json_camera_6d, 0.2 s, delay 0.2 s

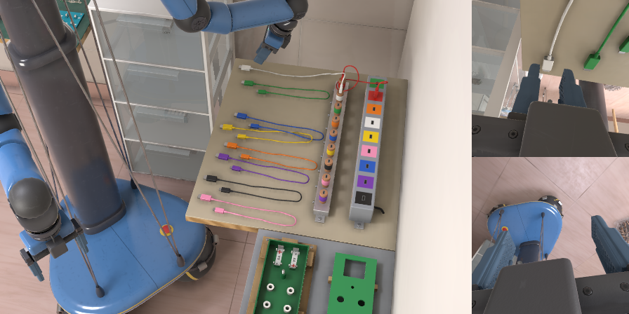R -367 216 1340, 4 63 78, -79 50 -37, 94. L 75 -309 1947, -40 50 77, -21 76 -61, 26. Base. Camera 1387, -3 -63 -78
{"right": {"position": [-0.367, 0.216, 1.340], "rotation": [0.615, 0.598, -0.514, -0.788, 0.495, -0.366], "gripper": 0.094}, "left": {"position": [0.075, -0.309, 1.947], "rotation": [0.892, 0.406, 0.197, -0.213, 0.765, -0.608], "gripper": 0.026}, "base": [0.000, 0.000, 0.000]}

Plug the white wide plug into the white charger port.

{"right": {"position": [-0.367, 0.215, 1.340], "rotation": [0.615, 0.598, -0.514, -0.788, 0.495, -0.366], "gripper": 0.094}, "left": {"position": [0.051, -0.298, 1.972], "rotation": [0.841, 0.460, 0.284, -0.213, 0.765, -0.608], "gripper": 0.023}, "base": [0.000, 0.000, 0.000]}
